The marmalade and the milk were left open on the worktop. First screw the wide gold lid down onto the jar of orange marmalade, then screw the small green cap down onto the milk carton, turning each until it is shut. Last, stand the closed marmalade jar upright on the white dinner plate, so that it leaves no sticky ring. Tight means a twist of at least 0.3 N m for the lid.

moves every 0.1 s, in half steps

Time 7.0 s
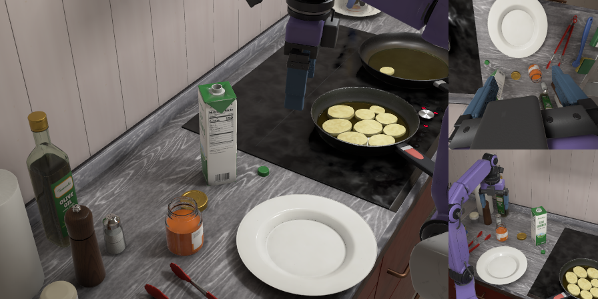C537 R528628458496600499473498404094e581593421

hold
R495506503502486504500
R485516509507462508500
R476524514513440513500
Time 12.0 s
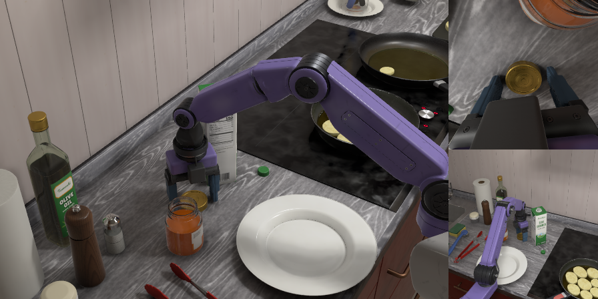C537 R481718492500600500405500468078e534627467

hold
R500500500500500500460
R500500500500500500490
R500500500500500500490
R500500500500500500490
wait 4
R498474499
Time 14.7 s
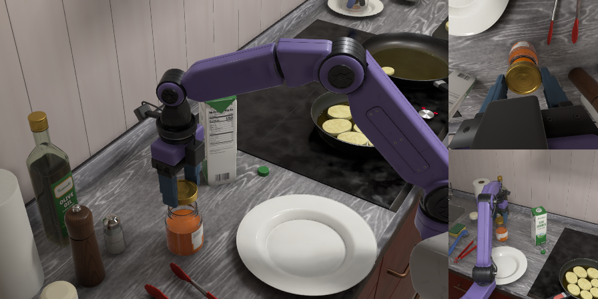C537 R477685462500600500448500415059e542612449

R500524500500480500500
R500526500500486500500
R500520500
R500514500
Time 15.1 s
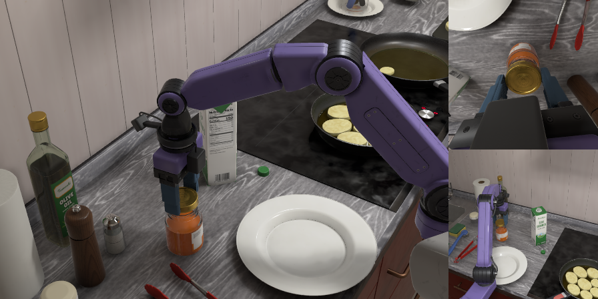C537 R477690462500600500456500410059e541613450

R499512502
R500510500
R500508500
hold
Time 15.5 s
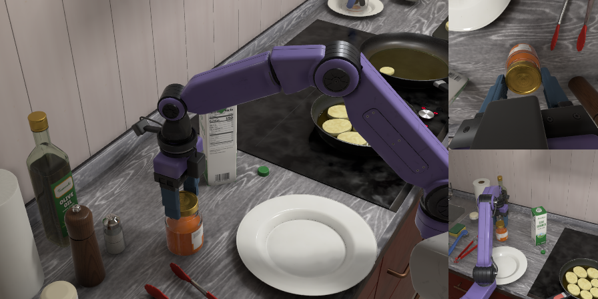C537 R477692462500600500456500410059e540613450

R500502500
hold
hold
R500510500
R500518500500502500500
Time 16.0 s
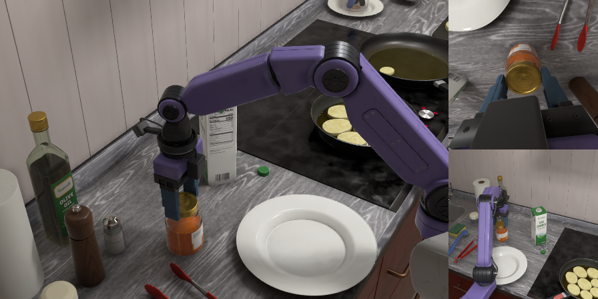C537 R477693462500600500456500410059e540614450

R500514500500516500500
R500512500500536500500
R500514500500560500500
R500516500500578500500
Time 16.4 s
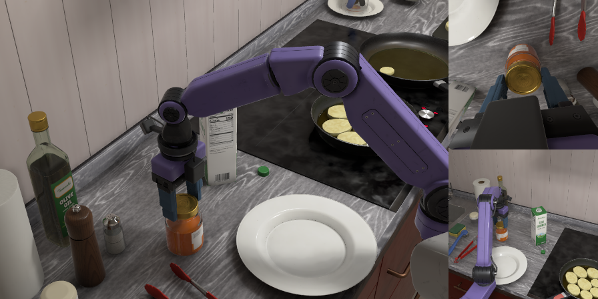C537 R477694462500600500434500425059e539614450

R500516500500586500500e493498489
R500516500500590500500
R500516500500590500500
R500516500500588500500
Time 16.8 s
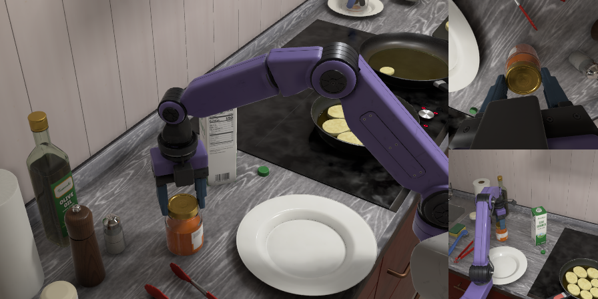C537 R477694462500600500402500482059e539613448

R500516500500588500500
R500516500500588500500
R500516500500590500500
R500516500500590500500
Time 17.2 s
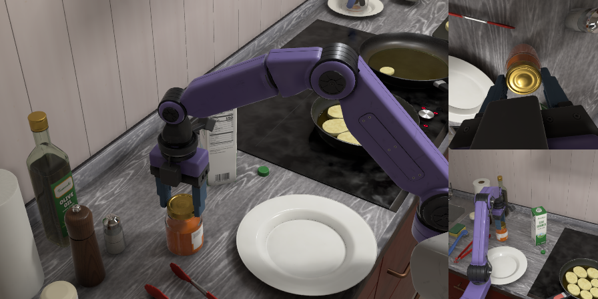C537 R477694462500600500411500546059e538613447

R500516500500588500500
R500516500500588500500
R500516500500590500500
R500516500500590500500
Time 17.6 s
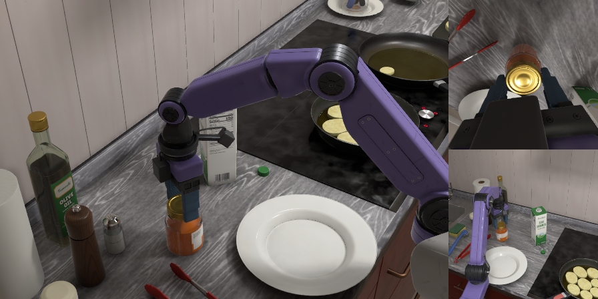C537 R477694462500600500459500591059e538612446

R500516500500588500500
R500516500500588500500
R500518500500588500500
R500518500500588500500
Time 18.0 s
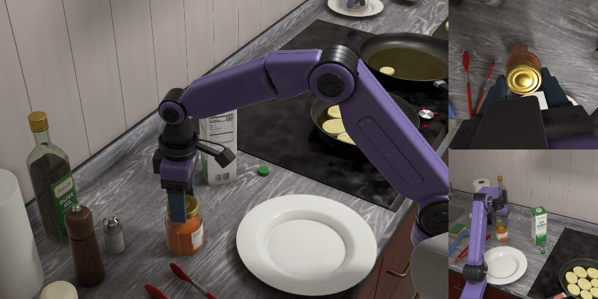C537 R477694462500600500524500597059e538612444

R500520500501588498500
R500520500500590500500
R502522501500590500500
R502522501500590500500
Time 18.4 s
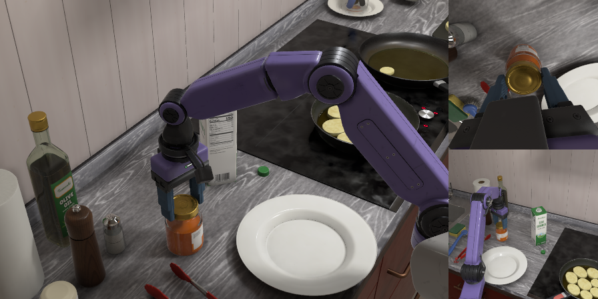C537 R477694462499600500579500561059e538612443

R503524500498588499500
R503524500498588499500
R503524500498588499500
R502524501498582499500
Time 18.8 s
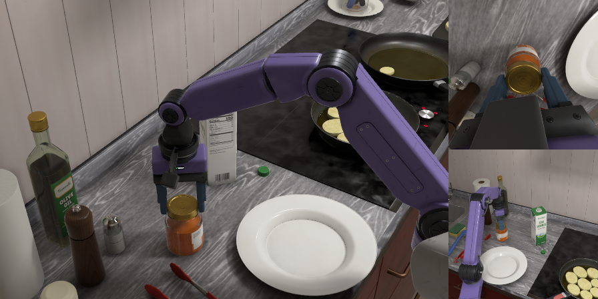C537 R477694462499600500600501499059e537613442

R503524500498552499500
R503524500498520499500
hold
hold
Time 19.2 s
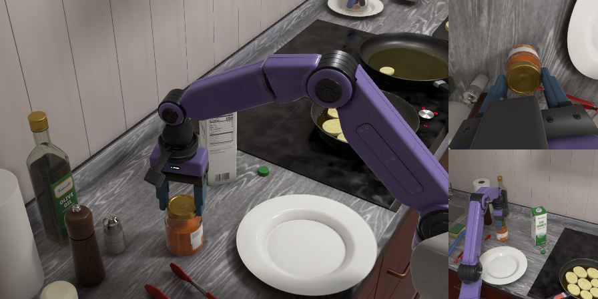C537 R477694462499600500597501477059e537613442

R503512500
R500502500498500499511
R500500500
hold
hold
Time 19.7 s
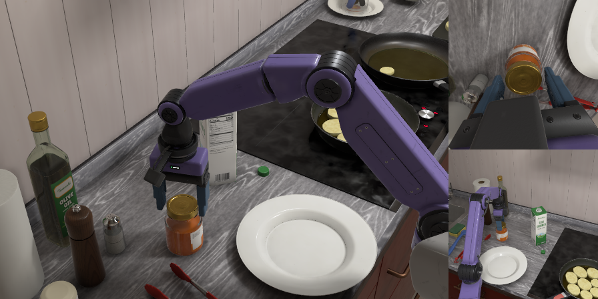C537 R477695462500600500597500477070e537613442

R500496500
R502484501
R502474501
R500482500
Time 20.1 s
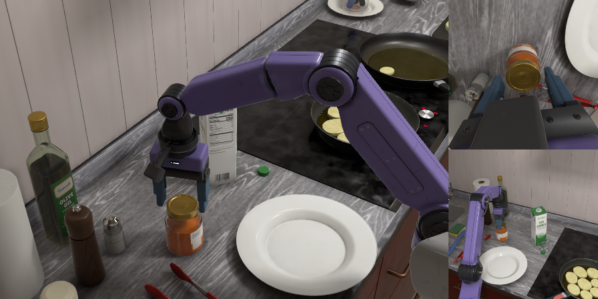C537 R477691462500600500597500477070e538612442

R500494500500500500468
hold
R500500500
hold
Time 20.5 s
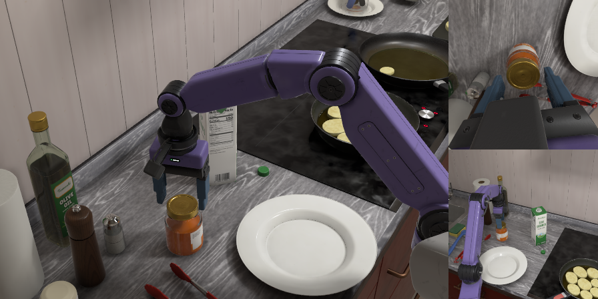C537 R477691462500600500597500477056e538612442

hold
hold
R500502500
R500510500
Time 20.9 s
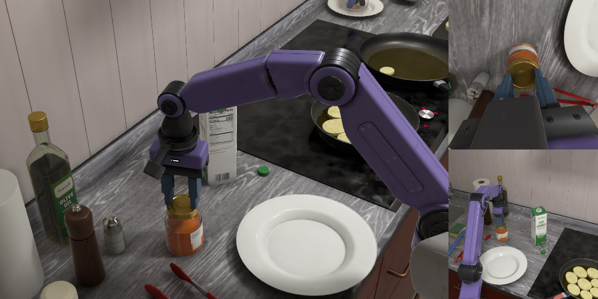C537 R477691462500600500597500477038e538612442

R500520500
R500518500
R500522500501502498500
R500524500501516498500
